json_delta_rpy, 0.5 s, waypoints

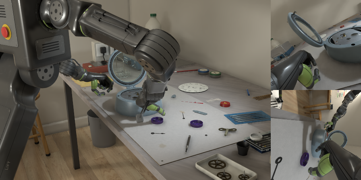R 358 -284 45, 72 -4 -70, 7 100 1, 39, tips 15 9 125, 15 84 126, 6 44 75, -10 41 66, -21 39 60. L 433 42 26, 22 -29 -93, -91 29 -31, 3, tips 17 -34 107, 18 -60 107, 6 -43 74, -10 -40 66, -21 -39 59. Base. Camera -620 -997 554, 73 60 -33, 62 -78 -4

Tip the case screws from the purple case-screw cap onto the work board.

{"right": {"position": {"x": -1.0, "y": -2.5, "z": -4.8}, "rotation": {"roll": -0.1, "pitch": -0.9, "yaw": 0.0}, "thumb": {"thumb_x": 0.1, "thumb_y": -0.2, "thumb_z": 0.0}, "index": {"index_x": 0.0, "index_y": 0.2, "index_z": 0.0}, "middle": {"middle_x": -0.1, "middle_y": -0.6, "middle_z": -0.4}, "ring": {"ring_x": -0.1, "ring_y": 0.2, "ring_z": 0.0}, "little": {"little_x": 0.1, "little_y": 0.0, "little_z": -0.4}}, "left": {"position": {"x": 0.0, "y": -0.2, "z": -0.2}, "thumb": {"thumb_x": -0.1, "thumb_y": 0.2, "thumb_z": 0.1}, "index": {"index_x": -0.2, "index_y": -0.2, "index_z": 0.1}, "middle": {"middle_x": -0.1, "middle_y": 0.1, "middle_z": -0.7}, "ring": {"ring_x": 0.0, "ring_y": 0.0, "ring_z": 0.1}, "little": {"little_x": 0.3, "little_y": 0.0, "little_z": 0.1}}, "base": {"forward": 0.0, "left": 0.1, "turn_left": 0.0}}
